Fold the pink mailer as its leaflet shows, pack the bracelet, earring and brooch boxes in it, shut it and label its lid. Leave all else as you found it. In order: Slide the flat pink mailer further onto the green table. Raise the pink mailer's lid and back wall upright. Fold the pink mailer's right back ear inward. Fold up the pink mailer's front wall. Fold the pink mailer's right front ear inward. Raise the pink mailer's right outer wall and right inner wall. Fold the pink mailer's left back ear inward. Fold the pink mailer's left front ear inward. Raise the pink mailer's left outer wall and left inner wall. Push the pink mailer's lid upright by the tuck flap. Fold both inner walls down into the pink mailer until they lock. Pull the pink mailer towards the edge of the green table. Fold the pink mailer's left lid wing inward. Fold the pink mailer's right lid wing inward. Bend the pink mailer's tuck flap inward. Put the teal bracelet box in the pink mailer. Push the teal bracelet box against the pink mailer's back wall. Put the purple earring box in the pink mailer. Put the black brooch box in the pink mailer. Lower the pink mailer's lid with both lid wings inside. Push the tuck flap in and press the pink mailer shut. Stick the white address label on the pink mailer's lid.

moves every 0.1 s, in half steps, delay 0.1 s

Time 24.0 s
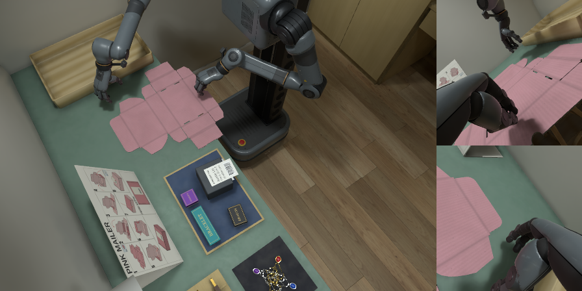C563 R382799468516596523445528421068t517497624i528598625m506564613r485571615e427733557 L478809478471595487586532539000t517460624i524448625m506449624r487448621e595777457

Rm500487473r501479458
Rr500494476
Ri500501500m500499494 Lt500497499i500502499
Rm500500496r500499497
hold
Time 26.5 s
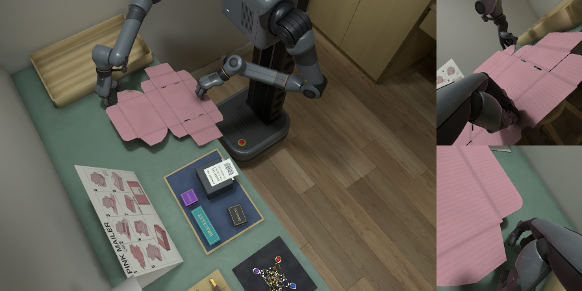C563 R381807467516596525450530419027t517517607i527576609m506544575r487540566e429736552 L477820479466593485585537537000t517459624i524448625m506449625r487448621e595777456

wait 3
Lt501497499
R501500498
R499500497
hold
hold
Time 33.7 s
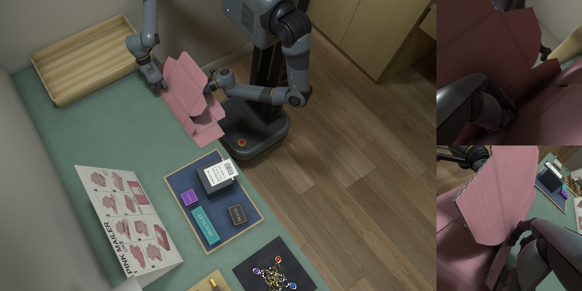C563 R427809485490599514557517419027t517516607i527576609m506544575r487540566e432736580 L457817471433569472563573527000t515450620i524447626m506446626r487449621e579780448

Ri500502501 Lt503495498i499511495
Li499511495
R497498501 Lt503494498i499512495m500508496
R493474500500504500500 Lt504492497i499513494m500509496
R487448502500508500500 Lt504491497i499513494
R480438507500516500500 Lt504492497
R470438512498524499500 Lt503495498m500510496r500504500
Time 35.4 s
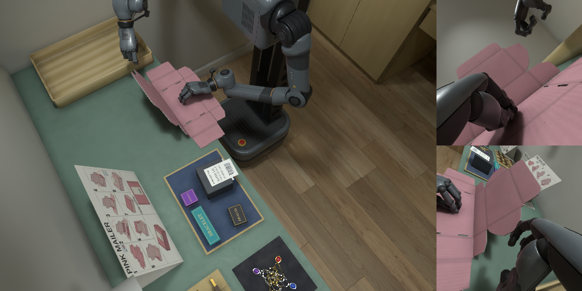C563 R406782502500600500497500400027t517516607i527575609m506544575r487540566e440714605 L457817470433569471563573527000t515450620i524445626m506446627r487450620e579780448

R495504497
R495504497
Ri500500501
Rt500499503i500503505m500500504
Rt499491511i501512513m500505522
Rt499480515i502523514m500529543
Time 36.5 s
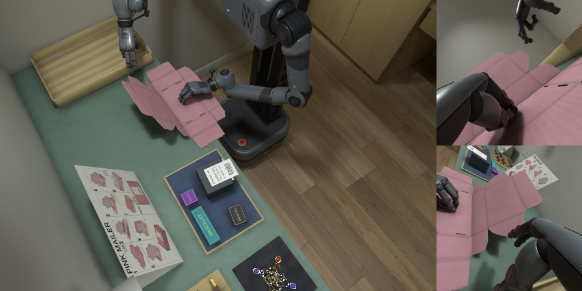C563 R405782502500600500497500400096t517488622i529604624m506602625r487540566e440714605 L457817470433569472563573527000t515450620i524445626m506446627r487450620e579780448

Rt500499500i500503499 Lt501505501i499508498
hold
Li499509497
R498506499501502498500 Lt501504502
R498528499499516495500 L499522497
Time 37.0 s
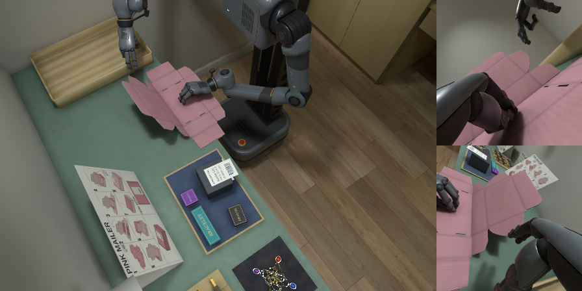C563 R405782502500600500496500400096t517487622i529606623m506607625r487540566e440714605 L456817470433569472563573527000t515451619i524446626m506446626r487450620e579780448

R501550498497528489500 Lt502503502
R504560498496532486500 Li499508497m500507497
R505560496495534488500
R511560490494534487500
R515560483495534485500 Lt502502501i499507497m500505497
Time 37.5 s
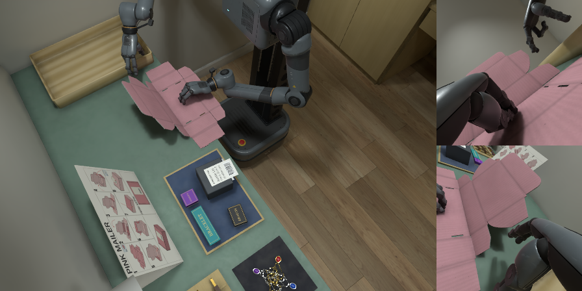C563 R407796501510599496469499405096t517487622i529606623m506607625r487540566e441722605 L456817470433569472563573527000t515451620i524447626m506446626r487450620e579780448

R517560480495534485500 Lt502503502m500507498
R519558479495532485500 Lt502502501m500505497
R527548486494526487500 Lt502501501
R537536496496520491500 Lt502503502i499508497m500507497
R548520510499512495500 Lt502502501i499507497m500505497
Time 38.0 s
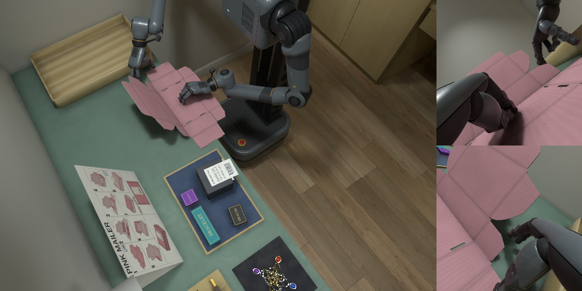C563 R415810497520597486444500417096t517487622i529606623m506607625r487540566e446737605 L457817471433569472563573527000t515450620i524446626m506446626r487450620e579780448

R553506520 Lt503501501m500506497
R557500525 Lt503500501i499508497
R560498521 Lt503499500i499509496
R560498505i500498501 Lt503498500m500507497
R557496490 Li499510496
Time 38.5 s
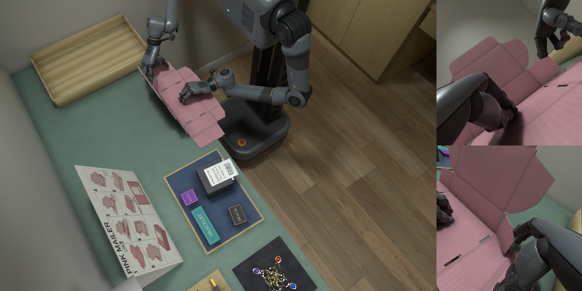C563 R430810502521597485440500420096t517487622i529607623m506607625r487540566e454738613 L457817471433569472563573527000t515450620i524446626m506445626r487450620e579780448

R546496474 Lt503497499r500501500
R528494472 L500514496
R488490512 L505480496t503496498i499511495m500508496e510494494
R455488553501502503500 L510448494500502493500t503494498i499512495m500508496e525488494
R467488548504510514500 L512452491499512486500i499510496e529482482
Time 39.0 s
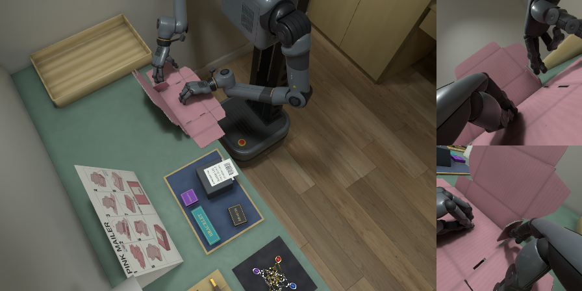C563 R435808502520597485440500420096t517487622i529605624m506607625r487540566e456735615 L457814470434570472565571527000t514453621i524449625m506447626r487451620e582779447

R497490524505518524500i500501500 L514480485501522479500t504490497i499510496
R512492507506522529500 L511496477500526477500t504491497i499509496
R518494497505522531500 L510502476500526477500t504493497i499508496
R541492489500518532500 L509502477502526478500t504494498i499507497m500505497
R568490480494514534500e575576491 L509502477501526475500i499507497
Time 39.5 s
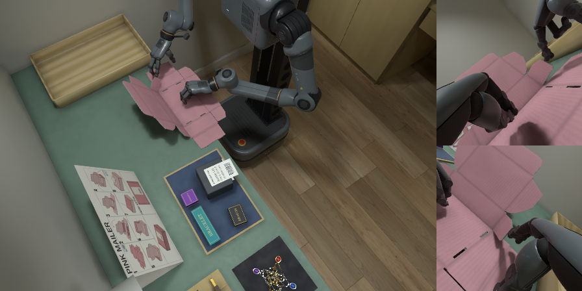C563 R435806506495599488429487431096t517487622i529605624m506607625r487540566e470749618 L461811465446583485582556511000t514453621i524449625m506447626r487451620e587772435

R589486471487510534500e585572485 L510502478501526475500t502498499i500504498m500504498r500499500
R602484465485506533500e592564482 L510502478500528477500t501505501i500500499m500501499r500498500
R606486462483506532500e588554477 L508502479500526477500
R602488465483506532500e574542476 L506502482500526477500
R586496476480500530500e547520488 L503502488498526476500t501503500
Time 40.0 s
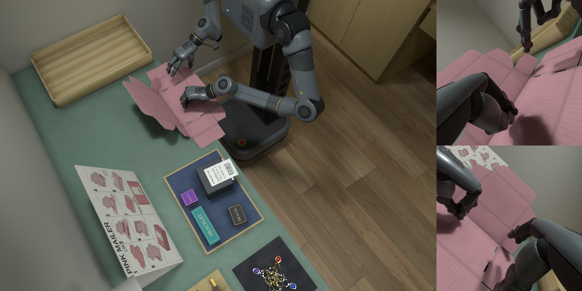C563 R459801498463590478431457442096t517487622i529605624m506607625r487540566e493765612 L464812460463593497593536488000t514456621i524449625m506447625r487449620e579756414

R564506489477494528500e512500503 L501500491498526476500i500499500
R539520504472488523500 L500500493498526476500
R519528516472484520500 L501502491496526475500
R511532520473482519500 L500500493498528476500t500502501
R510532522473482519500 L500500493498526476500i500497501
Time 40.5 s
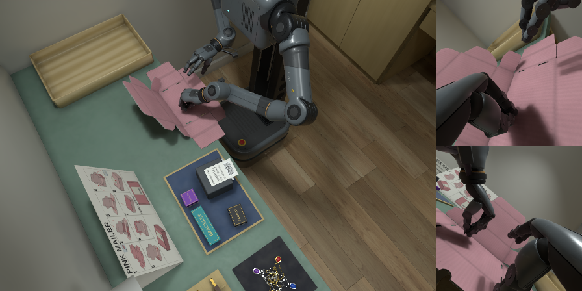C563 R472803497445570454450429451096t517487622i529605624m506607625r487540566e489762615 L465812457485599500592514464000t514457620i524450625m506448625r487449620e563736400

R510532522473484519500 L501510491497522477500
R508530521475484518500 L500520493497520482500t500502500
R506520513484490511500 L500528496500512488500i500499500
L501532498
L502524501
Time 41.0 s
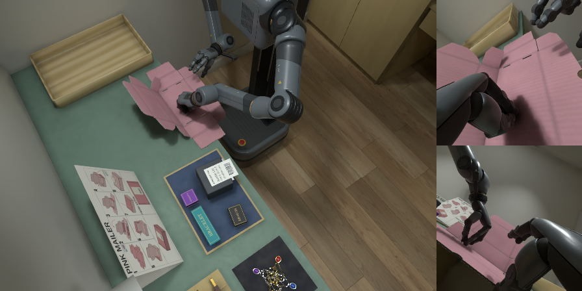C563 R474809501443550435467414462096t517487622i529605624m506607625r487540566e482761613 L465816455500600500585500448000t514459621i524450625m506449624r487449620e551727398

R500500500
hold
Lt503485494i500505497m500502499r500501499
Lt505470486i499513492m500507497r500503499
Lt507463480i499518488m500509495r500504498
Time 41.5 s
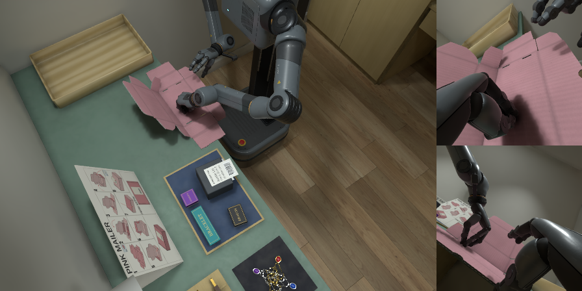C563 R474809501443550435467414462096t517487622i529605624m506607625r487540566e482761613 L465816456500600501585501448000t514459620i524453624m506451623r487449620e551727398

Li499518488
R498500496 Lt508468482i498519489m500511494r500502499
hold
hold
hold
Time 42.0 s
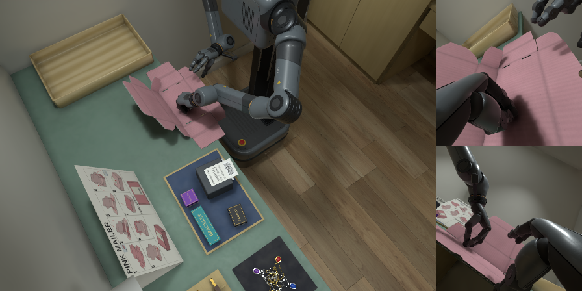C563 R474809501443551435467414462096t517487622i529605624m506607625r487540566e482761613 L465816456499600500585501448000t514452620i524451623m506448624r487453618e551727398

R480504474 Lt508473484i499518491m500511495
R464504451 L506524497t507480489i499514494m500509497r500499501
R467490453 Lt506487493i499509496m500506498r500498501
R479472469 Lt504494496i500504498m500503499r500497501
R482456480 Lt503501499i500500501m500501501r500497501
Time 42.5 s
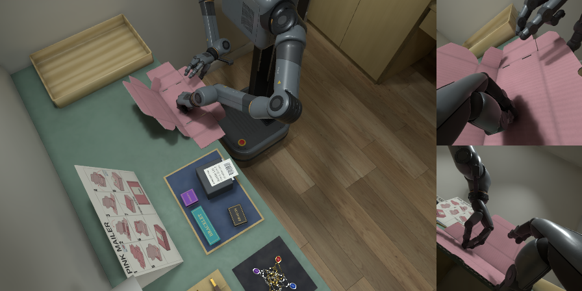C563 R468807493443551435466414462096t516481620i529605624m506607625r487540566e480764609 L465816456499600500585501448000t514455620i524451624m506448624r487451619e551727398

R480448483t501507503 Lt502505501i500497502m500499502r500497501
R471448478t502510504 Li500496502r500498501
R465454472t502512505 Lt502502500m500498502
R457466467t502512505
R451480464t502512504 Lt502501500i501494502
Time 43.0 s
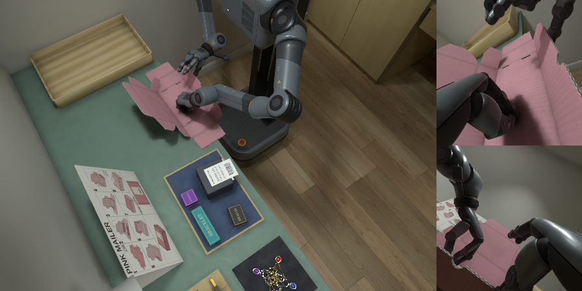C563 R461795488443551435466414461096t516483620i529605624m506607625r487540566e477762610 L464816456499600500585501448000t514460620i524453624m506449624r487448620e551727398

R450492466t502512504
R454504468t502512504
R469504477t502511504 Lt501501500m500499502
R492500493
R528502519t501508502 Li501493502
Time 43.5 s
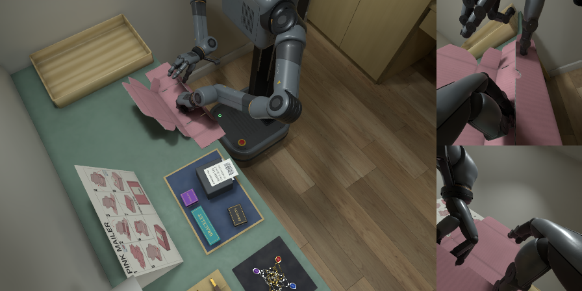C563 R453795482443551435466414462096t518490623i529605624m506607625r487540566e474764606 L464816456499600500585501448000t514460620i523453624m506449624r487448621e551727398

R556508540 Lt501501500
R550520553500498500500t500502500
R524530558502494501500t499498500
R485528565503492499500t499495499 L509524496m500499501
R456518567504490498500t499493498
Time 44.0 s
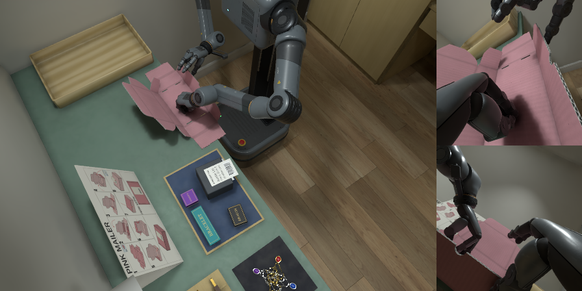C563 R461800497446552434467414460096t518493624i529605624m506607625r487540566e474755615 L464816456499600500585501448000t514461620i524452624m506449624r487448621e551727398

R445506546505484496500t499494498
R447496520506480494500
R455486494508480495500 Lm500500501
R461482475506482497500
R466482464504488498500
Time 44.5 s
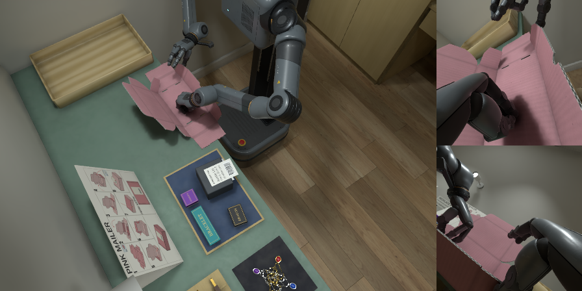C563 R449798501460557428472418450096t517486621i529605624m506607625r487540566e461739617 L464816456499600500585501448000t514461620i524452624m506449624r487448621e551727398

R472486458
R483488453
R498490452 Lm500501501
R511492458t500503501
R516496472
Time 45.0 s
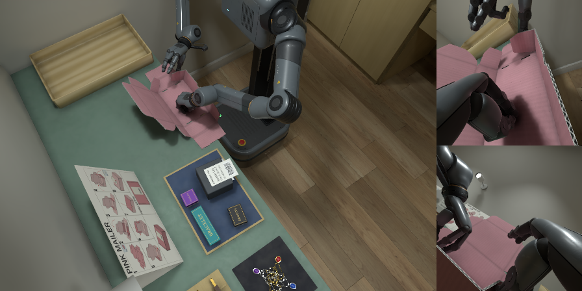C563 R446795490462558428472418449096t516485621i529605624m506607625r487540566e460745613 L464816456499600500585501448000t514461620i524453624m506449624r487448621e551727398

R507504523t501504501
R494514573500502500500 Lm500501501
R491528585496510502500
R496540574491518507500t500499500
R498548562488526509500t500498500
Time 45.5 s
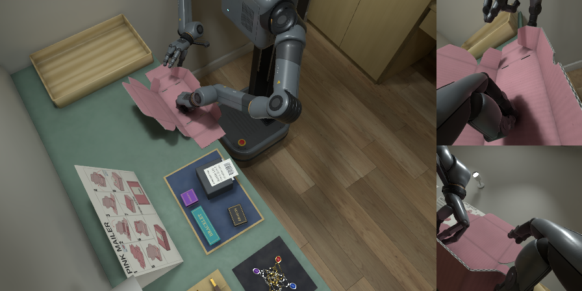C563 R446800505455555429471416454096t517489622i529605624m506607625r487540566e463740618 L464816456499600500585501448000t514461620i523453624m506450624r487448621e551727398

R497550549487532511500
R488546537487532511500t500499500
R477540524489526510500
R461526496495516504500
R452504474
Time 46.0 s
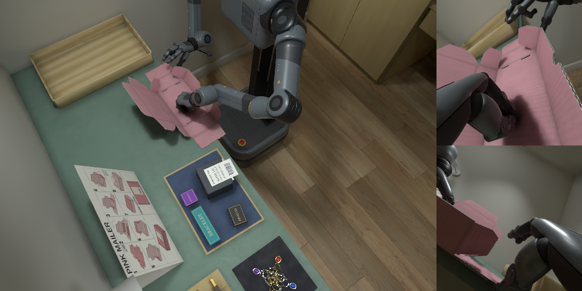C563 R440810514435543437469410470096t517487622i529605624m506607625r487540566e471753615 L464816456499600500585501448000t514461620i524453624m506450624r487448621e551727398

R466464475
R488432486500500500500
R504420481
R514422469500498500500t500503501
R519432451504490498500t500504502
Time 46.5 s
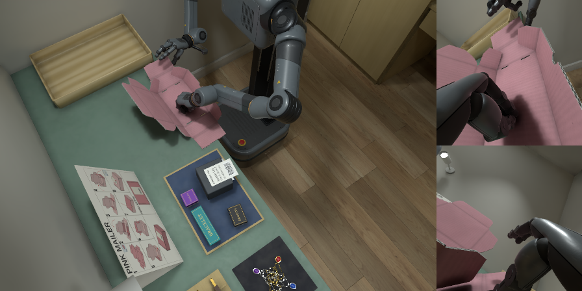C563 R438794508435543437469410470096t517483620i529605624m506607625r487540566e468747618 L464816456499600500585501448000t514461620i524452624m506450624r487448621e551727398

R525444438509482493500
R529460427510476492500t500506502 Li501494502
R535476421511474490500t500505502
R539496421512474491500t501505502
R539510426512474491500
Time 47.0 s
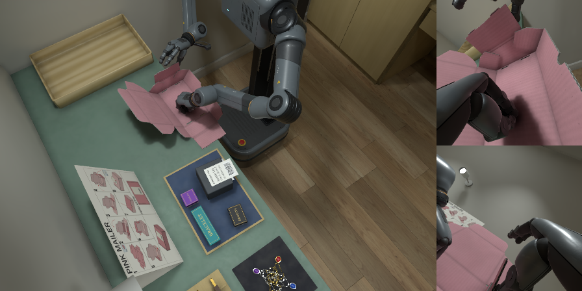C563 R447785488453554431470416455096t515487622i529605624m506607625r487540566e464748614 L464816456499600500585501448000t514461620i524452624m506450624r487448621e551727398

R535518437510476492500 Lt501499500
R528522449509482493500t505505502
R517518468505490496500t508505503 Lt502499500
R506510485t510506503
Rt512507503
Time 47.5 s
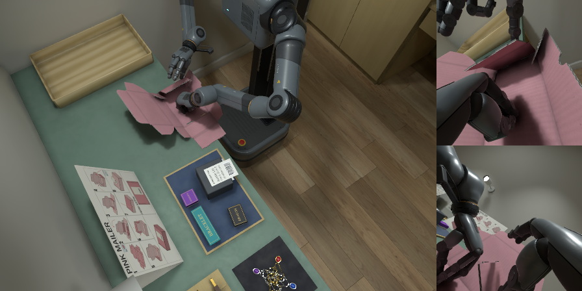C563 R453789478465562429474421444096t510486620i529605624m506607625r487540566e461753609 L464816456499600500585501448000t515462620i524452624m506451624r487448621e551727398

R498504499t513506503 Lt501499500
R481492524490514501500t514506503
R464480553484526504500t513505502
R456484574482530508500t508503501e512466535
R458496582483530509500t503501500
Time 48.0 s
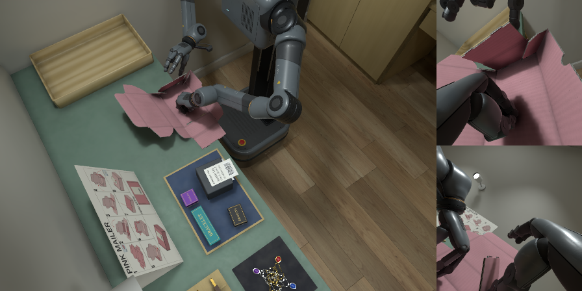C563 R447785489453554430470416454096t524492624i529605624m506607625r487540566e463747614 L464816455499600500585501448000t515461620i524452624m506450624r487448621e551727398

R480512586485530510500t500498500
R507520587487528511500t499497499
R537520582490520508500t494496499
R554516569494514506500t493497499
R537508540t494498499
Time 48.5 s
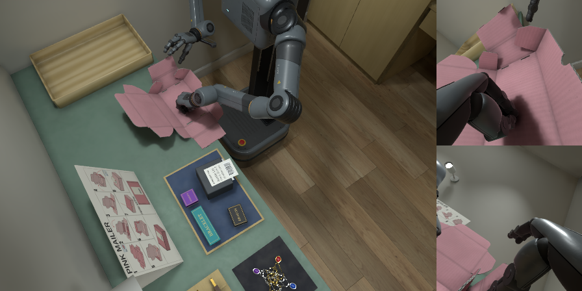C563 R451788511436543437469410470096t520488622i529605624m506607625r487540566e472743622 L464816455499600500585501448000t515462620i524452624m506450624r487448621e551727398

hold
R500502500 Li500495502
hold
hold
hold
hold
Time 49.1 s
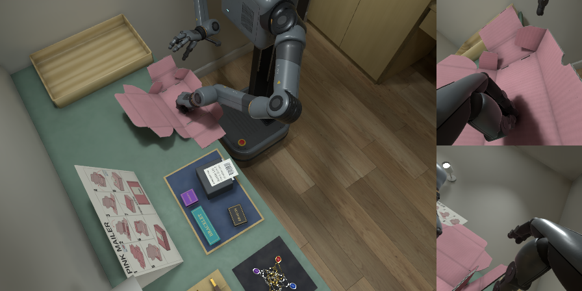C563 R453788512435543437469410470096t517488622i529605624m506607625r487540566e473743622 L464816455499600500585501448000t515462620i524452624m506451624r487448621e551727398

R497502501
hold
Lt501498500
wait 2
R498504492507498488500
R498506487515494474500
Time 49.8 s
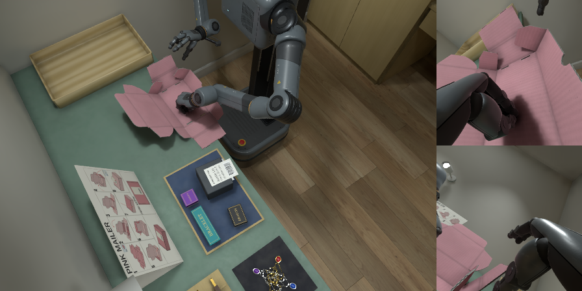C563 R453789513436544438468410470096t517488622i529605624m506607625r487540566e472742623 L464816455499600500585501448000t515461621i524452624m506450624r487448621e551727398

R499506486519490472500
R497506485519490472500
R497506485518490469500
R498508483520490470500
R505512475519494472500
